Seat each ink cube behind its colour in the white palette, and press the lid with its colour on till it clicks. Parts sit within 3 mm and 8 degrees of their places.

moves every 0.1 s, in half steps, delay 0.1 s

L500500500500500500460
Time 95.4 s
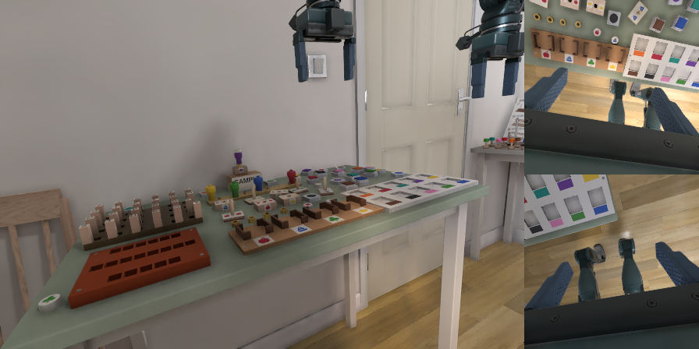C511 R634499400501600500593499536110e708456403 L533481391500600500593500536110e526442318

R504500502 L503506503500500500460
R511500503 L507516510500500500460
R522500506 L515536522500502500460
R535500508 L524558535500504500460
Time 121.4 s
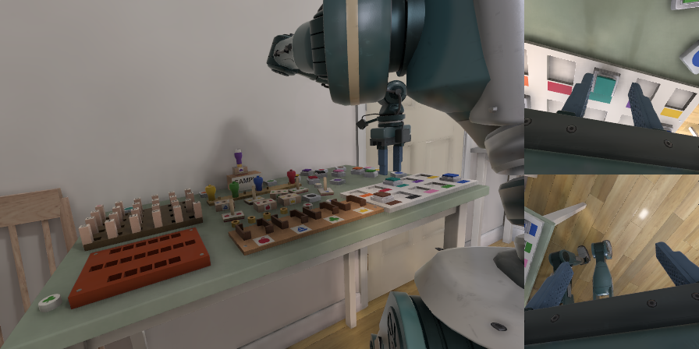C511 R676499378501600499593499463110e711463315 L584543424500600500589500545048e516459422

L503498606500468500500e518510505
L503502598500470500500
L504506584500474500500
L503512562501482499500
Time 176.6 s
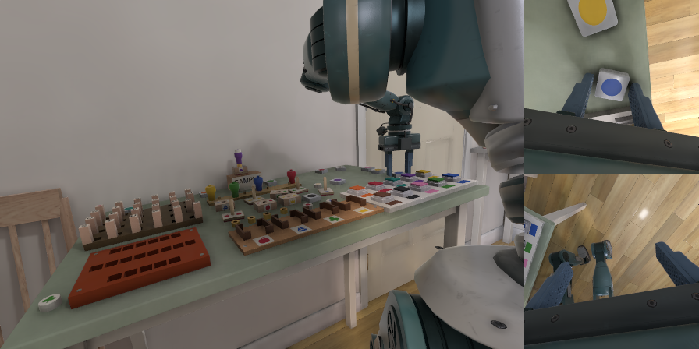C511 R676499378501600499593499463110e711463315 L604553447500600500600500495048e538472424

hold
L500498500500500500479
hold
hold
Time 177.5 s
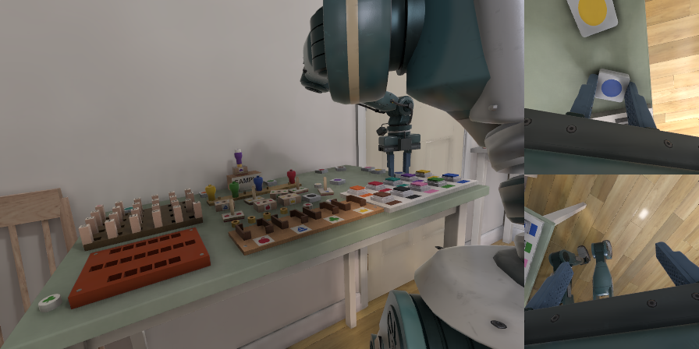C511 R676499378501600499593499463110e711463315 L604553447500600500600500495036e538472424

L511460482500490500500
L520456463500480500500
L534466436500472500500
L544482415499466501500
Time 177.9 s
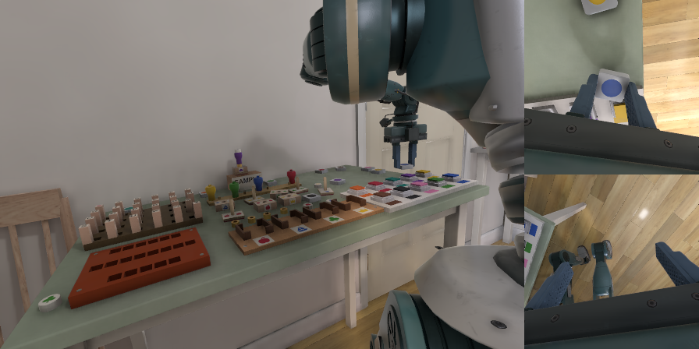C511 R676499378501600499593499463110e711463315 L607545441500600500600500505036e538467424

L549492408499464501500
L549496411499466499500
L543502422499470499500
L534506436500476500500
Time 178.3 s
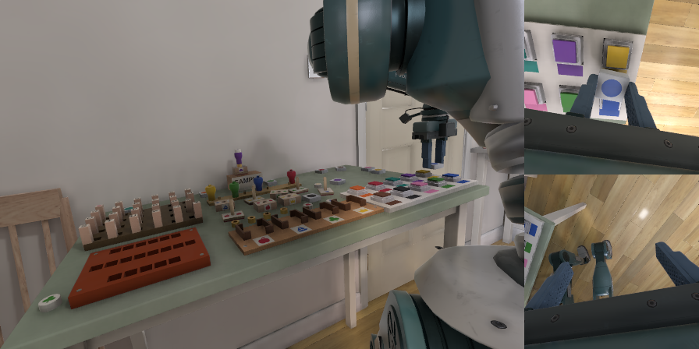C511 R676499378501600499593499463110e711463315 L617543422500600500595500530036e546464422

L521510458500486500500
L512512478500494500500
hold
L501502499
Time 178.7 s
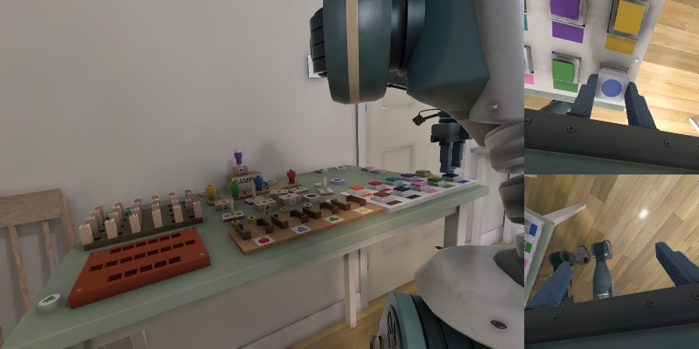C511 R676499378501600499593499463110e711463315 L621545414499600500592501539036e552464421

L500500500499500499500
hold
hold
L501504501
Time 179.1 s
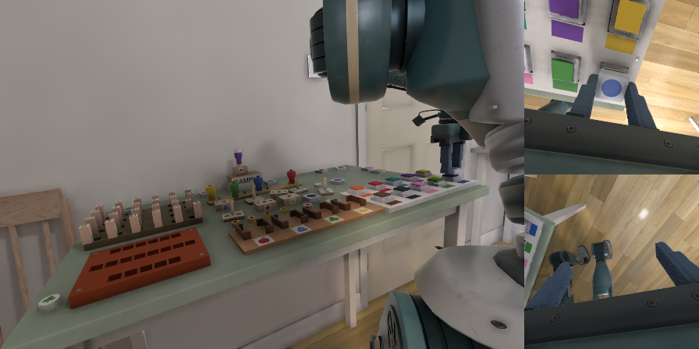C511 R676499378501600499593499463110e711463315 L621545414500600500592500539036e552465421

L501508501
L501512501
L500512500
L500512500e506496497
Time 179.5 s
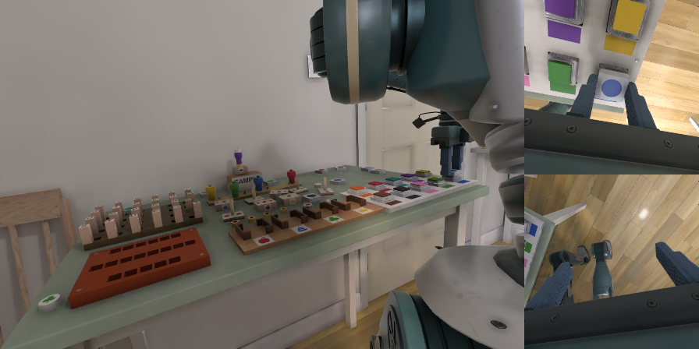C511 R676499378501600499593499463110e711463315 L622547414500600500592500539036e552466421

L500512500e506496497
L500512500e503508500
L499516501e501514501
L499520501e503510500
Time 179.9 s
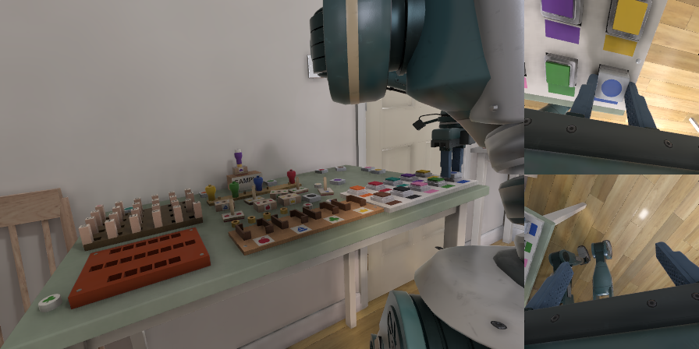C511 R676499378501600499593499463110e711463315 L622548414500600500592500539036e553466420

L499524501e503510500
Le501516501
hold
hold
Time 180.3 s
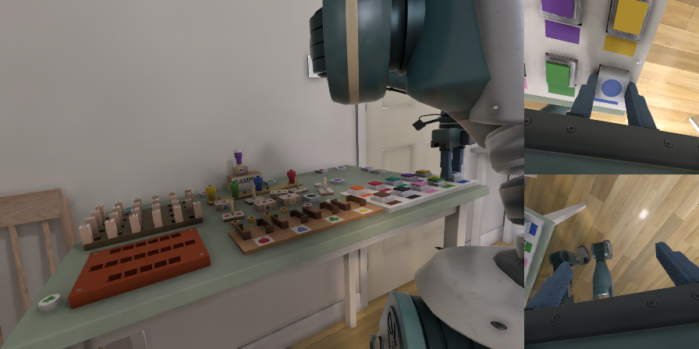C511 R675499378501600499593499463110e711463315 L622548414500600500592500539036e553466420

L499514501
L499506501
L500504500
L500502500500500500512
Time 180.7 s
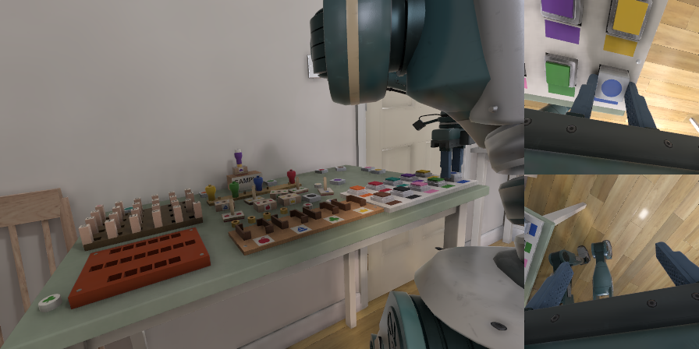C511 R676499378501600499593499463110e711463315 L622548414500600500592500539036e553466421

hold
hold
hold
L499498501
L499488501
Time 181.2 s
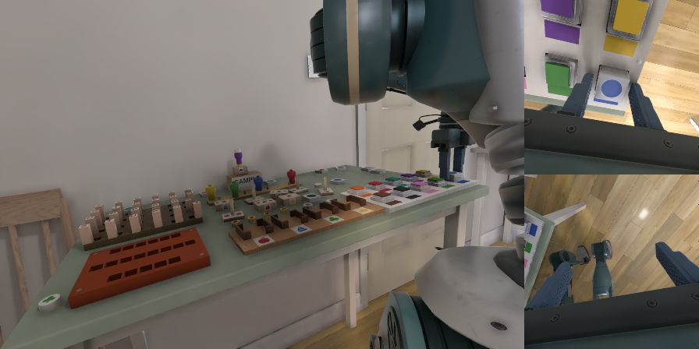C511 R676499378501600499593499463110e711463315 L622549414500600500592500539048e553466420

L494476503
L473472512500498500500
L448476524500496500500
L424484533500492500500
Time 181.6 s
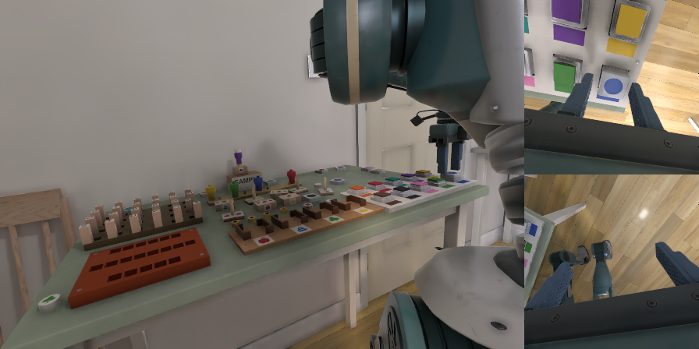C511 R676499378501600499593499463110e711463315 L619544415500600500592500540048e549463421

L409492540500490500500
L401498543499490501500e408486506
L401500543499492501500
L402500542501490501500
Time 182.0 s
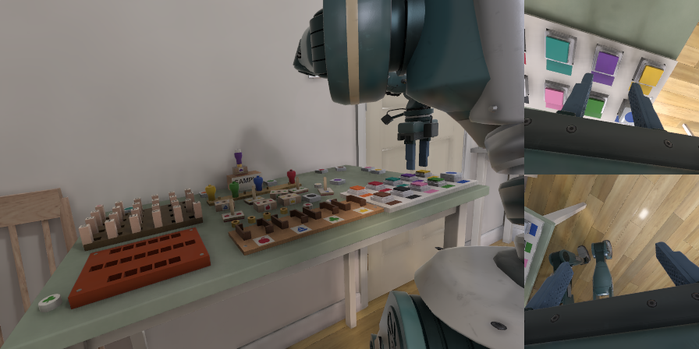C511 R676499378501600499593499463110e711463315 L601542423500600500589500545048e531460424

L405502542501490501500
L404502543500490500500
L401502543500490500500
L401502543501490501500e423500476
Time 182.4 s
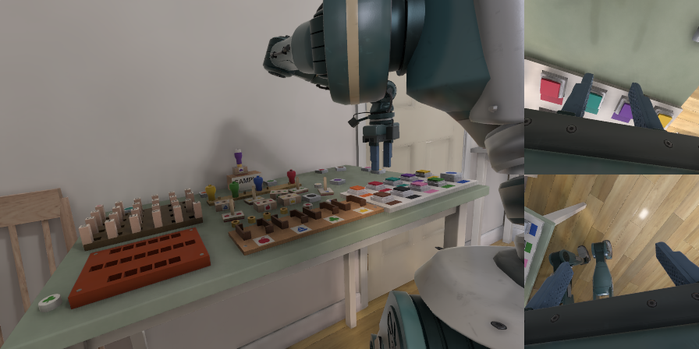C511 R676499378501600499593499463110e711463315 L580542432500600500586500552048e511460422

L407504540500492503500
L419506534499492501500
L432510530500494500500
L455512520
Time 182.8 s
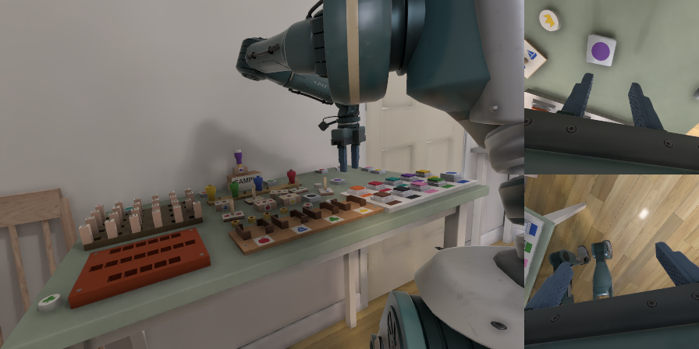C511 R676499378501600499593499463110e711463315 L560543441500600500582500557048e494461416

L476514509
L491508505
hold
hold
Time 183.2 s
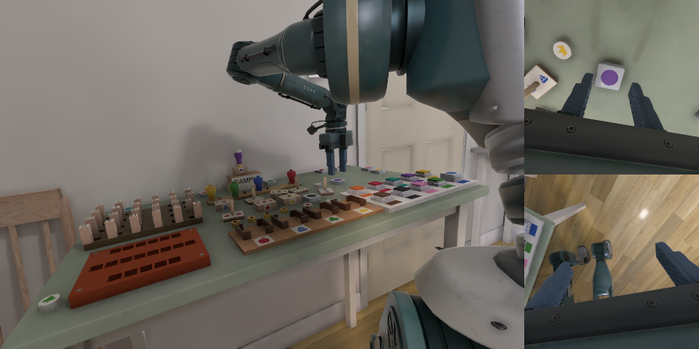C511 R676499378501600499593499463110e711463315 L553546444500600500581500558048e490463414

L501500499
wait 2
L499508496
L497514494
L497518494
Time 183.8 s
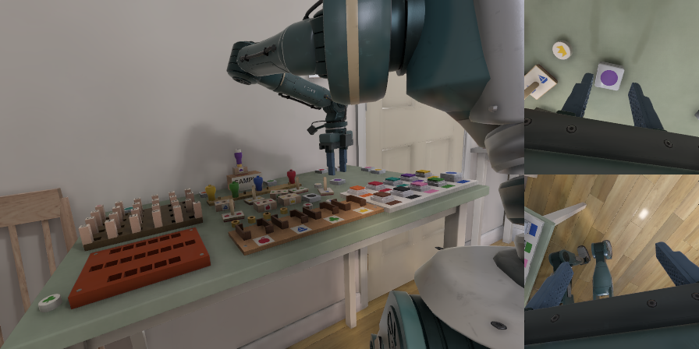C511 R676499378501600499593499463110e711463315 L553546443500600500581500558048e490463414

L499520499
L500524500
L500524500
L500516500
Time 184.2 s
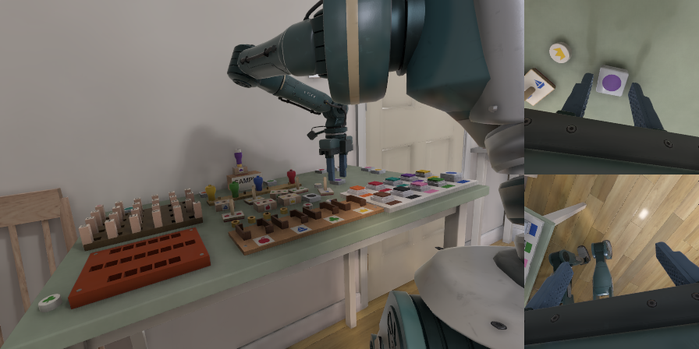C511 R676499378501600499593499463110e711463315 L553551443500600500581500558048e491465415

L500510500
hold
hold
L500500500500500500479
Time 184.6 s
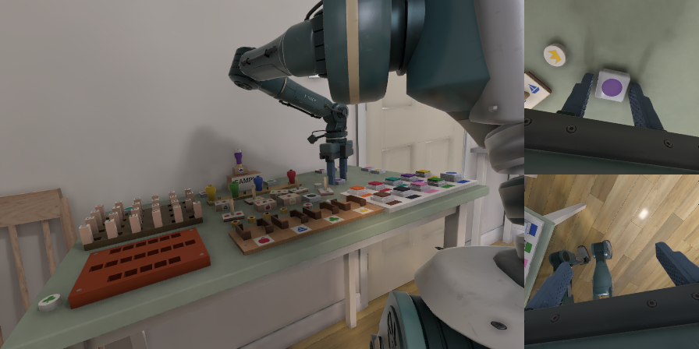C511 R676499378501600499593499463110e711463315 L553553443500600500581500558048e491466415

hold
hold
hold
hold
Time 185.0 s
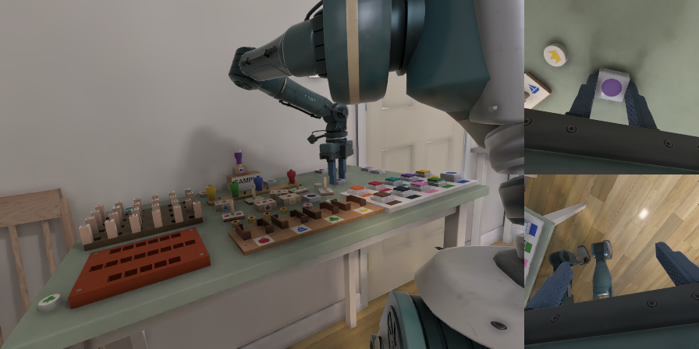C511 R676499378501600499593499463110e711463315 L553553443500600500581500558036e491466415

hold
L501490501
L507478499
L530472488500502500500e517480506
L556472478500508500500e540480517
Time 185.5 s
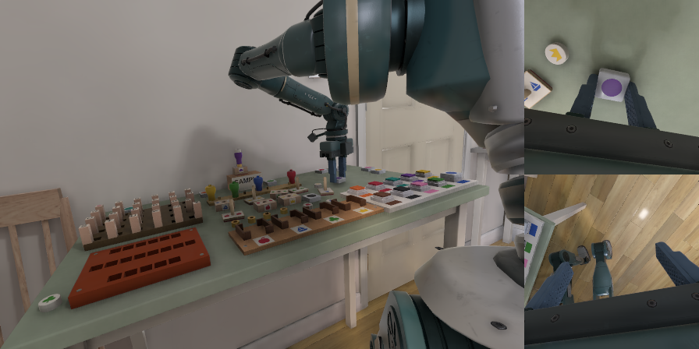C511 R676499378501600499593499463110e711463315 L553551443500600500581500558036e491466415

L579476470500512500500e557482523
L590482465500512500500e571490527
L595486464500512500500e578490526
L593490462499514499500e583492521
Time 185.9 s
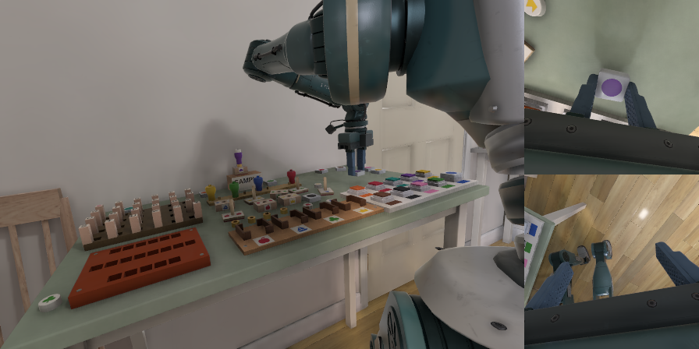C511 R676499378501600499593499463110e711463315 L569546437500600500585500552036e502462420

L595492464499514499500
L590494465500514500500
L579498468500510500500
L565502473499508499500
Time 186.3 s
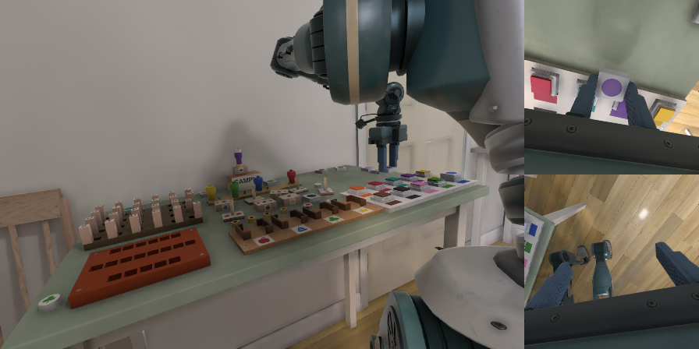C511 R676499378501600499593499463110e711463315 L589544429499600500590501543036e520461423

L542508483
L521510494501502499500
L510506499
hold
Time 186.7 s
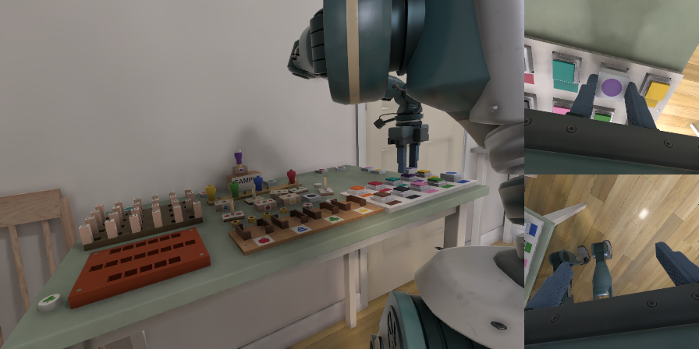C511 R676499378501600499593499463110e711463315 L599545425500600500592500540036e530462424

L500500500
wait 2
L499504499
L497508497
L499510499
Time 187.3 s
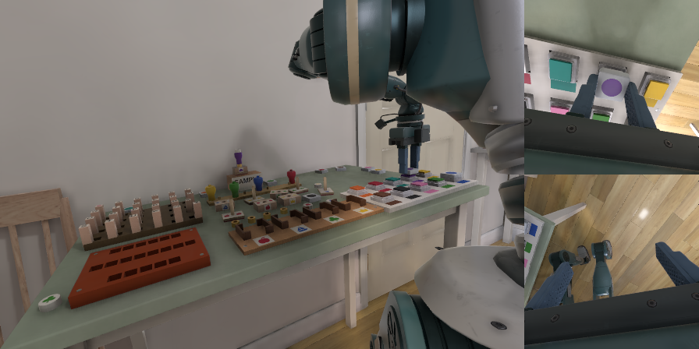C511 R676499378501600499593499463110e711463315 L599546425500600500592500540036e530462424

L500512500
L500514500
L500516500
L500516500
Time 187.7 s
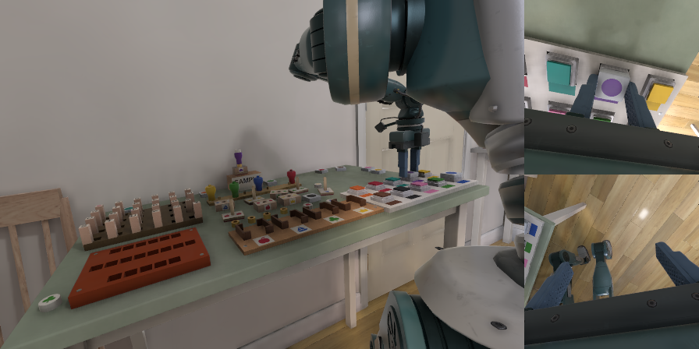C511 R676499378501600499593499463110e711463315 L599548425500600500592500540036e531464424

L499522501
L499522501
hold
hold
L499514501
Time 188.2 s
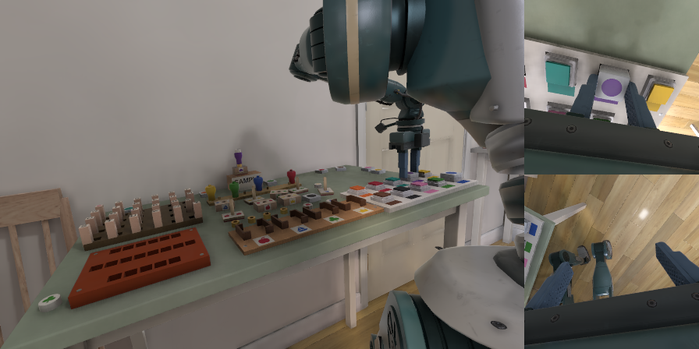C511 R676499378501600499593499463110e711463315 L599548425500600500592500540036e531464424

L499506501
L499504501
L499502501500500500512
hold
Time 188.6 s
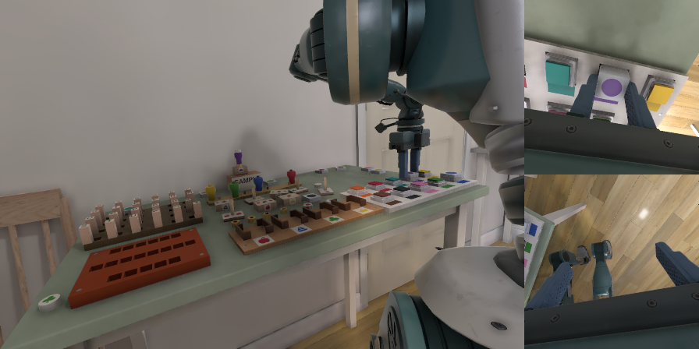C511 R676499378501600499593499463110e711463315 L599548425500600500592500540036e531464424

hold
L500500500
L500498500
L500488500
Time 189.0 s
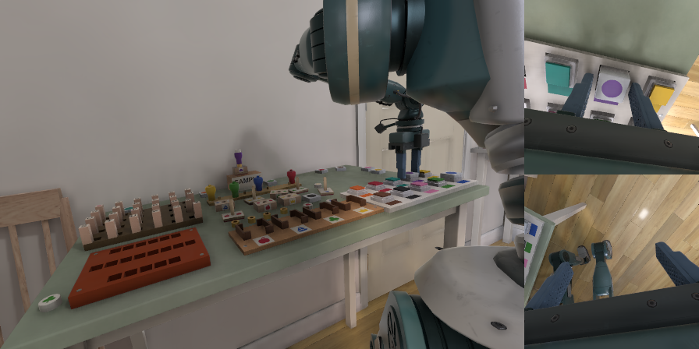C511 R676499378501600499593499463110e711463315 L599549425500600500592500540048e530464424

L500476506
L497472530
L498474559500496500500e496490498
L495484583500494500500e500500500
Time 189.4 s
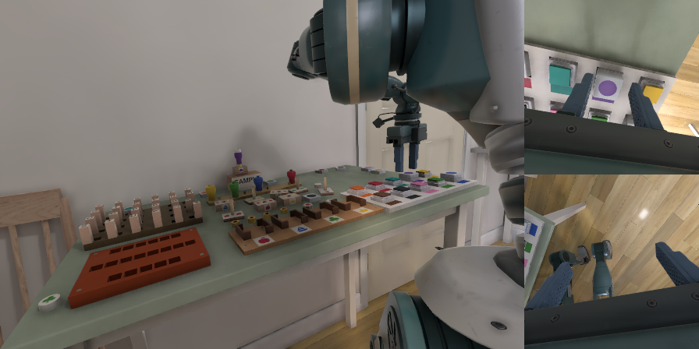C511 R676499378501600499593499463110e711463315 L599544429500600500592500540048e529463424

L493494599500494500500e507512502
L493500607500494500500e515518502
L493504604500492500500
L494508590
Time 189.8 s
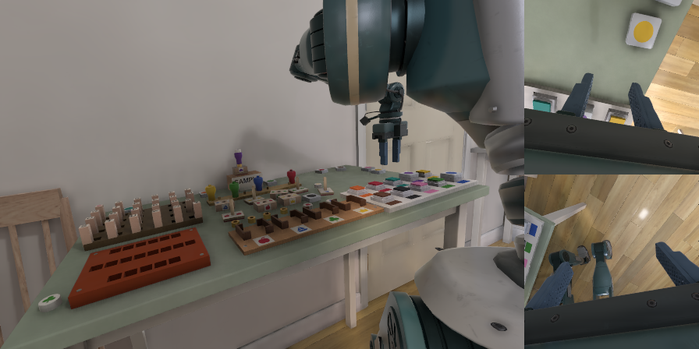C511 R676499378501600499593499463110e711463315 L597542451500600499590500544048e531464424

L494512576503496500500
L498512551503496500500
L500512527
L498510510
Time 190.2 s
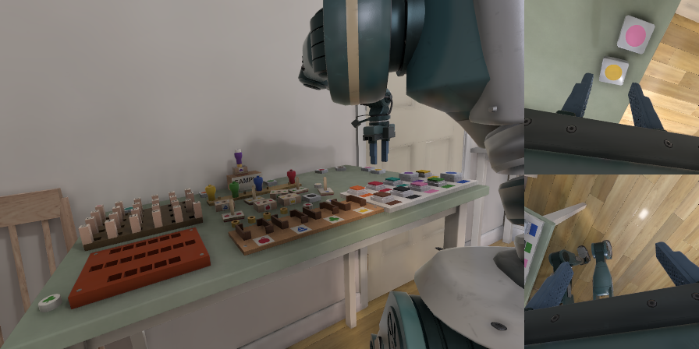C511 R676499378501600499593499463110e711463315 L597545465500600500588500548048e537470424

hold
L500500500
hold
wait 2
L499512501
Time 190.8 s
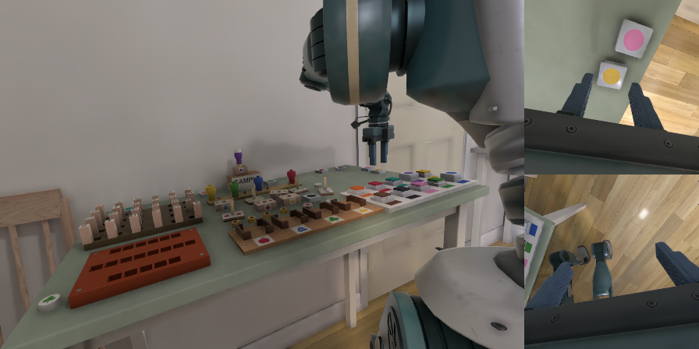C511 R676499378501600499593499463110e711463315 L596546465500600500588500548048e537471424

L499524501
L499530501
L500528500
L500522500
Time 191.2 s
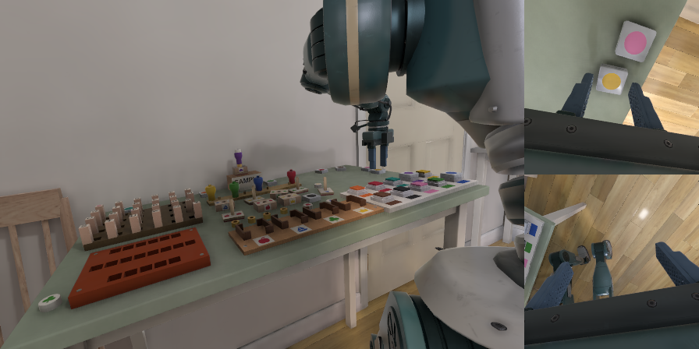C511 R676499378501600499593499463110e711463315 L596550466500600500588500548048e538473424

L500516500
hold
hold
L500498500500500500478
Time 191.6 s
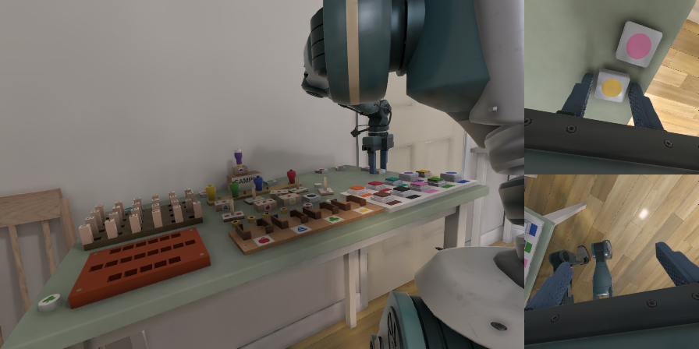C511 R676499378501600499593499463110e711463315 L596553466500600500588500547048e538475424

hold
L500500500
hold
hold
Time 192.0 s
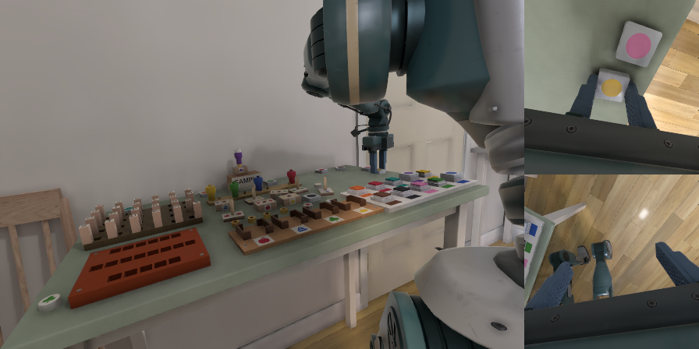C511 R676499378501600499593499463110e711463315 L596553466500600500588500547036e538475424

hold
L501490499
L503478494
L514470474500502500500
L527470447500504500500
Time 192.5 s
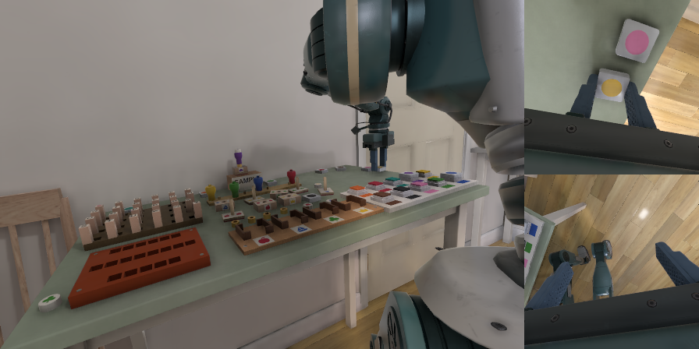C511 R676499378501600499593499463110e711463315 L597550465500600500588500548036e538474424

L538474426500506500500
L543480414499508501500
L546486411497508500500
L546490414499506499500e526480495
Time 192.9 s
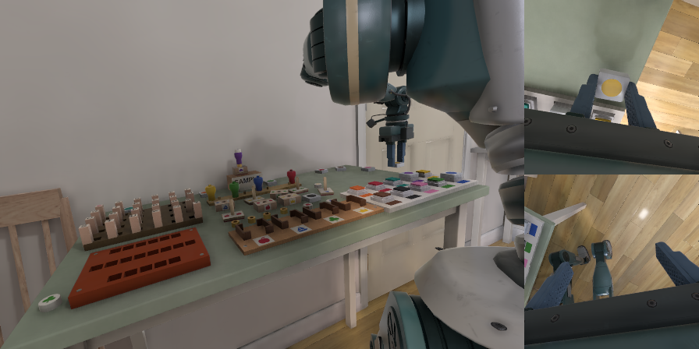C511 R676499378501600499593499463110e711463315 L605545448500600500590500543036e538468424

L540496425500504500500e527482494
L532500438500504500500
L520506460
L511510479
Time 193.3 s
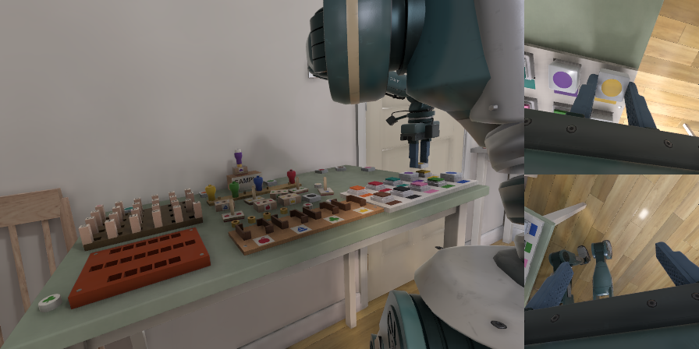C511 R676499378501600499593499463110e711463315 L613544433500600500592500540036e543464423

L505508490
hold
hold
hold
L500504503
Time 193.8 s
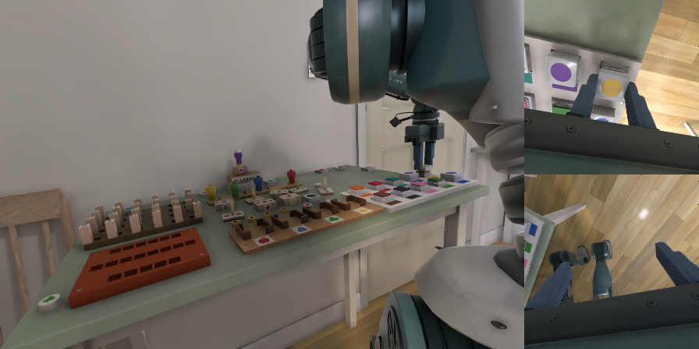C511 R676499378501600499593499463110e711463315 L614545431500600500592500540036e544465423

L500508503499500501500
L500510500
L500512500
L500512500
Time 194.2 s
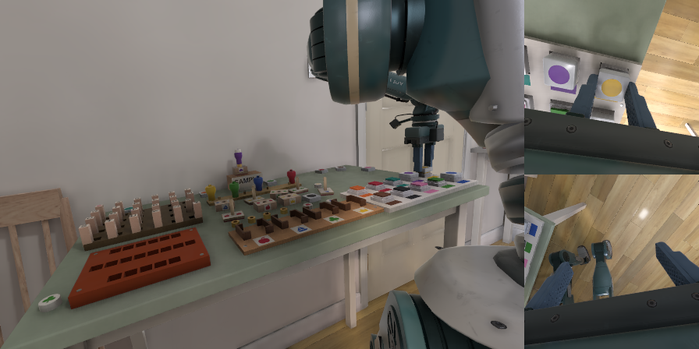C511 R676499378501600499593499463110e711463315 L614547431499600499592501540036e545466423

L500512500
L500512500
L500516500
L499522499
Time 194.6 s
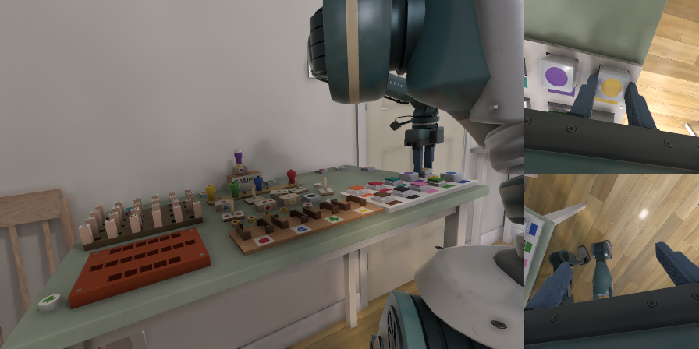C511 R676499378501600499593499463110e711463315 L614548432500600500592500540036e545467423

L499524499
L499524499
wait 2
L499514499
L499506499
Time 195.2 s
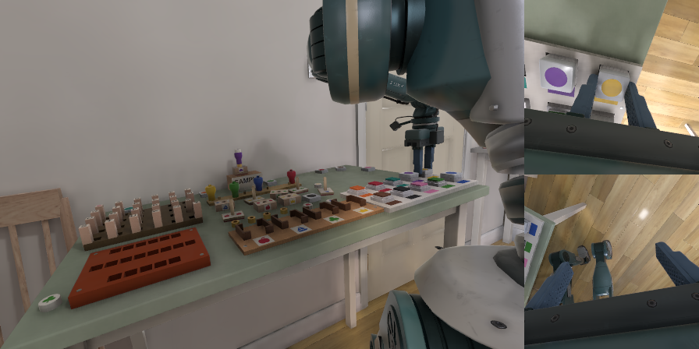C511 R676499378501600499593499463110e711463315 L614548431500600500592500540036e545467423

L499502499
L499500499500500500512
hold
hold
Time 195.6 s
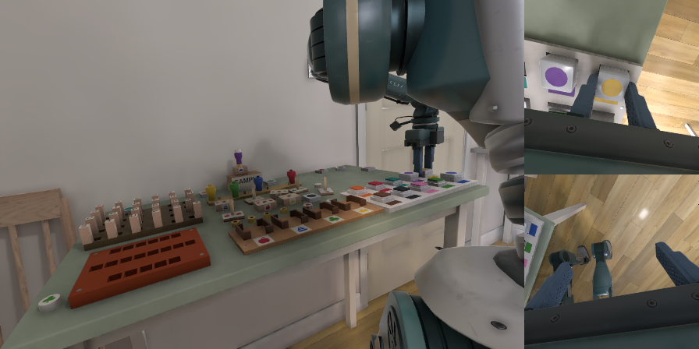C511 R676499378501600499593499463110e711463315 L614548431500600500592500540041e545467423

hold
L500498500
L499488501
L498476507
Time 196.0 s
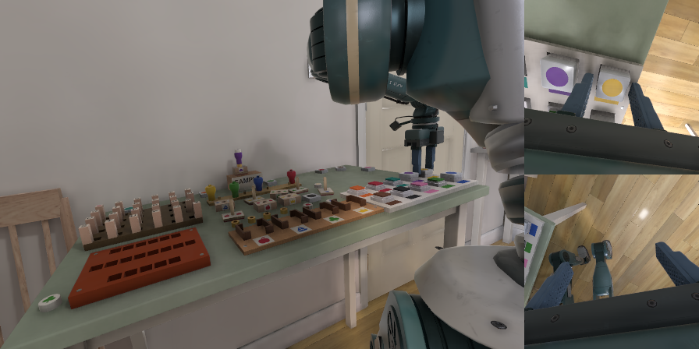C511 R676499378501600499593499463110e711463315 L614548431500600500592500540048e545467423

L488468528
L477466554501500501500
L466468578504500502500
L461474591504500502500
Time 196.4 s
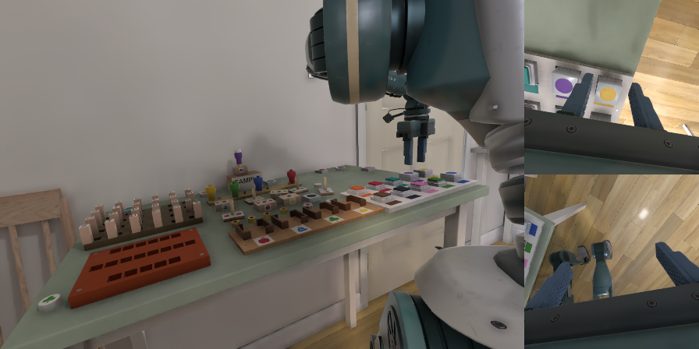C511 R676499378501600499593499463110e711463315 L610541440499600501592500540048e542464423

L457480595506498503500
L457482595506498503500
L457484597507498502500
L457486595507498502500
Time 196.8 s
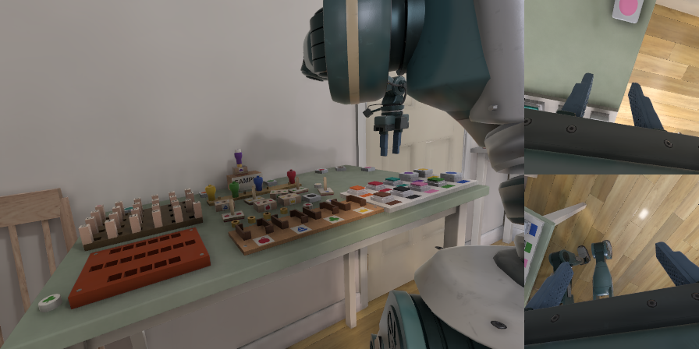C511 R676499378501600499593499463110e711463315 L601537460498600504591500541048e538465424

L464490582
L472496567504500502500
L480504543
L488508525
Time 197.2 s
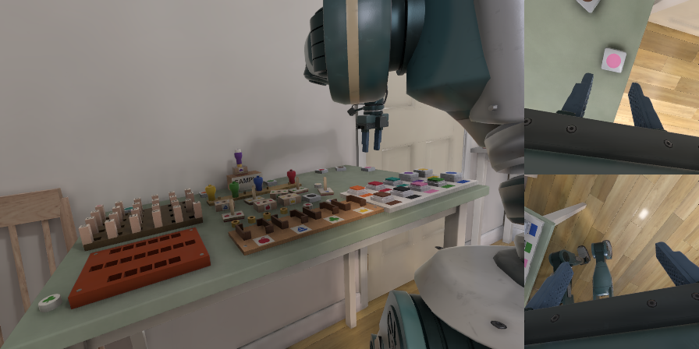C511 R676499378501600499593499463110e711463315 L594535477497600507591500541048e540467424

L497506511
hold
hold
hold
L497504500
